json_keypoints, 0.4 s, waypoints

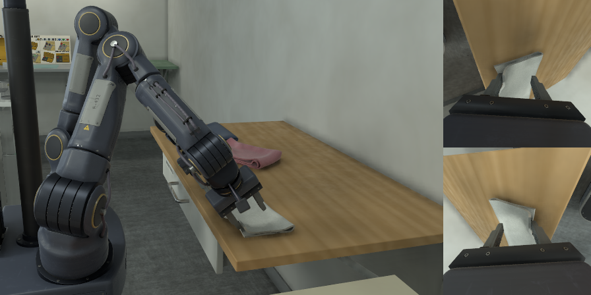R 444 -186 915, 53 34 -78, -83 0 -56, 60. L 437 21 912, 53 -34 -78, 82 0 57, 60. Base. Camera 84 -1078 1354, 30 91 -28, 95 -30 3
{"right": {"points": [380.5, -226.6, 1008.1, 477.1, -185.5, 937.6, 411.1, -185.6, 892.4]}, "left": {"points": [373.0, 61.5, 1005.1, 470.1, 21.0, 934.8, 403.9, 21.2, 889.2]}, "base": [0.0, 0.0, 0.000]}

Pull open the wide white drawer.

{"right": {"points": [407.6, -226.8, 1032.8, 481.9, -185.9, 939.0, 406.1, -185.9, 913.1]}, "left": {"points": [399.2, 61.6, 1032.1, 473.6, 20.5, 938.3, 397.5, 20.5, 912.4]}, "base": [-0.1, 0.1, 0.000]}
